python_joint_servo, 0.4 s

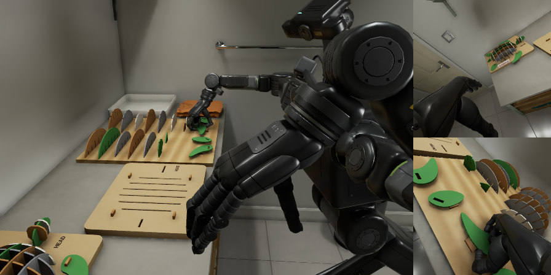R joints 118 102 -110 79 110 -69 -41, 343 -628 814, -17 7 -98, 95 27 -14, 28, tips 16 18 107, 16 77 107, 6 44 72, -10 40 65, -21 39 58. L joints 24 94 31 103 96 -98 16, 376 471 1110, 0 0 -100, -100 0 0, 96, tips 15 12 123, 21 -106 124, 4 -106 125, -13 -107 122, -28 -104 102. Torso joints 185. Base. Camera 454 799 1362, -9 -92 -38, -100 10 -1
right.servo_j([2.054, 1.783, -1.916, 1.372, 1.917, -1.205, -0.719])
right.gripper.move(0.028)
right.move_thumb(0.016, 0.018, 0.107)
right.move_index(0.016, 0.077, 0.107)
right.move_middle(0.006, 0.044, 0.072)
right.move_ring(-0.010, 0.040, 0.065)
right.move_little(-0.021, 0.039, 0.058)
left.servo_j([0.426, 1.649, 0.533, 1.806, 1.679, -1.702, 0.277])
left.gripper.move(0.096)
left.move_thumb(0.015, 0.012, 0.123)
left.move_index(0.021, -0.106, 0.124)
left.move_middle(0.004, -0.106, 0.125)
left.move_ring(-0.013, -0.107, 0.122)
left.move_little(-0.028, -0.104, 0.102)
torso.move(0.185)
base.move(0.000, 0.000, 0.000)

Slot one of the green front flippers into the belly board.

right.servo_j([2.053, 1.784, -1.917, 1.371, 1.917, -1.206, -0.720])
right.gripper.move(0.012)
right.move_thumb(0.016, 0.021, 0.106)
right.move_index(0.016, 0.072, 0.107)
right.move_middle(0.006, 0.044, 0.068)
right.move_ring(-0.010, 0.040, 0.061)
right.move_little(-0.020, 0.039, 0.054)
